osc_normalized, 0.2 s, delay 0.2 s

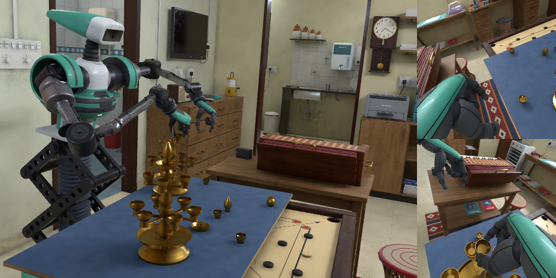R 441 63 261, -24 30 -92, 76 65 2, 13, tips 17 29 124, 15 68 125, 7 45 63, -10 43 56, -22 41 51. L 461 301 253, 0 -36 -93, -100 1 -1, 28, tips 15 -17 124, 15 -77 125, 6 -43 74, -10 -40 66, -21 -39 59. Base. Camera 1144 -1456 581, -35 92 -20, 93 36 6

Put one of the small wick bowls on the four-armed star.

[0.003, -0.003, 0.003, 0.000, 0.000, 0.000, 0.72, 0.000, -0.051, 0.007, -0.006, 0.051, 0.007, 0.000, 0.000, 0.000, 0.000, 0.000, 0.000, 0.000, 0.000, 0.000, 0.000, 0.000, 0.000, 0.000, 0.000, 0.000, 0.40, 0.000, 0.000, 0.000, 0.000, 0.000, 0.000, 0.000, 0.000, 0.000, 0.000, 0.000, 0.000, 0.000, 0.000, 0.000, 0.000, 0.000, 0.000]
